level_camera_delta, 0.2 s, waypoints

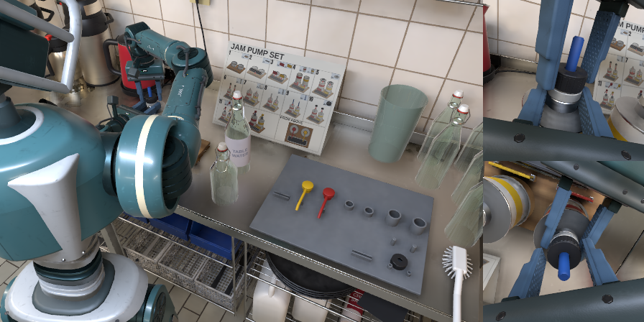R -297 644 1008, 0 100 -1, -99 0 -10, 47. L -299 672 1007, 51 1 86, 86 0 -51, 37. Base. Camera 819, 0 68 73, 100 0 0

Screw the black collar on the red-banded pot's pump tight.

R500500501500477500462 L499500500500500500463 B500500500
